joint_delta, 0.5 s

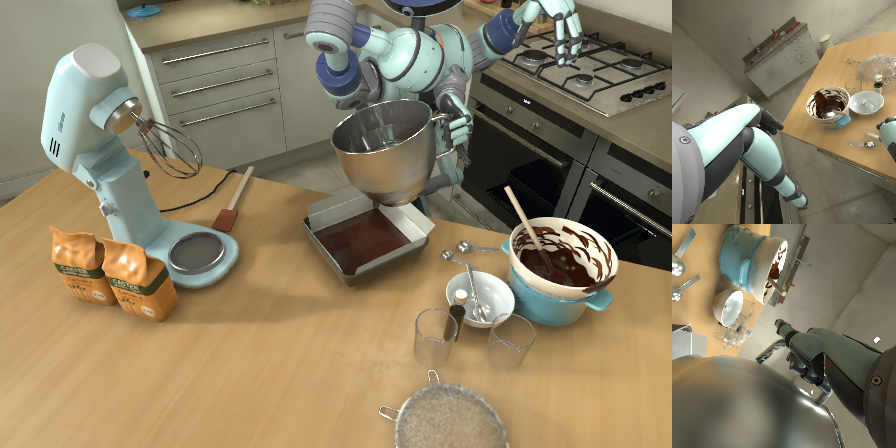R joints 146 28 -127 134 55 -109 47, 479 -259 253, 26 -95 -19, 96 25 8, 0, tips 65 98 76, 23 47 56, 5 45 53, -12 42 47. L joints 140 13 -86 80 99 -101 72, 470 -6 395, 0 0 -100, -100 -9 0, 96, tips 15 12 123, 21 -106 124, 4 -106 125, -13 -107 122. Torso joints 325. Camera 1122 -806 780, -67 33 -66, 47 88 -3

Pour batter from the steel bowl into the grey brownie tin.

R497672449479354591319501t499497504i500502500m500503500r500503499 L501501500501500499500500
